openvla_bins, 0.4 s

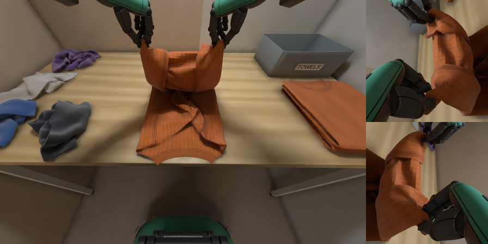R 105 -222 342, 7 27 96, -91 -38 17, 1, tips 14 38 125, 21 55 126, 4 53 128, -12 47 121, -28 49 109. L -113 -222 340, -7 27 96, -91 37 -17, 0, tips 14 -39 125, 20 -55 126, 2 -52 127, -12 -47 121, -28 -49 110. Base. Head 0 34. Camera 347, 0 -62 -78

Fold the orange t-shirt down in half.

129 135 127 126 128 128 0 128 128 128 128 128 128 128 128 128 128 128 128 128 128 128 127 135 126 126 128 128 0 128 128 128 128 128 128 128 128 128 128 128 128 128 128 128 128 128 128 128 128
